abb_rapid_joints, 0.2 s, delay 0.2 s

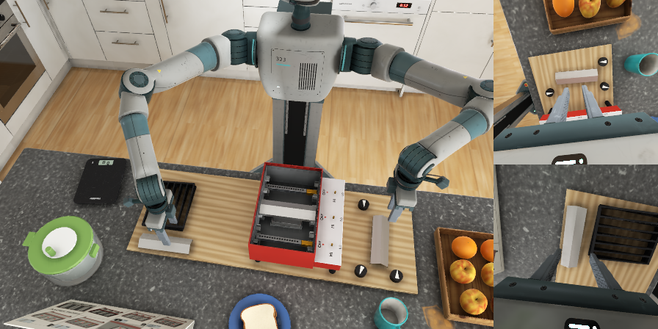R joints 106 37 -125 72 -69 71 116, 722 -354 1013, -1 1 -100, -100 -2 1, 72. L joints 107 53 -101 99 -80 91 -45, 607 349 1122, 0 0 -100, 100 -1 0, 32. Torso joints 777. Base. Camera 1288 76 2193, -59 -15 -79, -18 98 -5
T_ROB_R: MoveAbsJ [106.0,37.4,-124.7,72.3,-68.9,71.0,116.0], vmax, fine, tool0;
T_ROB_R: g_MoveTo 71.5;
T_ROB_L: MoveAbsJ [107.5,53.3,-101.4,99.3,-79.6,91.0,-45.2], vmax, fine, tool0;
T_ROB_L: g_MoveTo 32.0;
Set_torso [777.1];
Set_base [0.0,0.0,0.0];

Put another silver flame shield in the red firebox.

T_ROB_R: MoveAbsJ [104.9,38.1,-124.6,69.6,-69.1,71.0,113.1], vmax, fine, tool0;
Set_base [-0.1,0.0,0.0];
